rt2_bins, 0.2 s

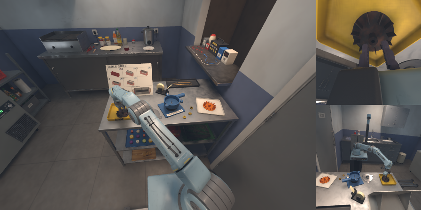R 673 414 916, 8 8 -99, 73 -69 0, 28. Base. Head -6 44. Camera 21 177 1582, 71 -7 -70, -10 -100 0

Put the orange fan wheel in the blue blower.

0 128 101 145 127 129 128 156 128 128 128 128 128
